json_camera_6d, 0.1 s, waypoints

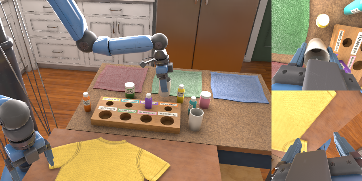R -311 244 766, 1 82 57, -74 38 -55, 94. L 140 -23 1189, 18 83 53, -19 56 -81, 57. Base. Camera 1541, -1 -82 -57
{"right": {"position": [-0.311, 0.244, 0.766], "rotation": [0.672, 0.416, -0.612, -0.740, 0.385, -0.551], "gripper": 0.094}, "left": {"position": [0.140, -0.023, 1.189], "rotation": [0.965, -0.043, -0.260, -0.193, 0.558, -0.807], "gripper": 0.057}, "base": [0.000, 0.000, 0.000]}

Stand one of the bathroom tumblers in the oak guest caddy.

{"right": {"position": [-0.311, 0.244, 0.766], "rotation": [0.672, 0.415, -0.613, -0.740, 0.385, -0.551], "gripper": 0.094}, "left": {"position": [0.140, -0.041, 1.176], "rotation": [0.963, -0.039, -0.267, -0.200, 0.561, -0.803], "gripper": 0.055}, "base": [0.000, 0.000, -0.001]}
